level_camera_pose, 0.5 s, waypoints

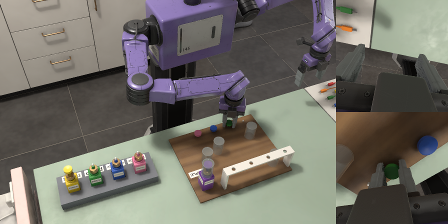R 238 1084 959, 0 100 0, -99 0 15, 26. L 562 990 1110, 0 100 0, -91 0 -41, 94. Base. Camera 1971, 0 73 68, 100 0 0
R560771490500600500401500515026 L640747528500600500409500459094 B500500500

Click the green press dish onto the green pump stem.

R525744471500600499401500515000
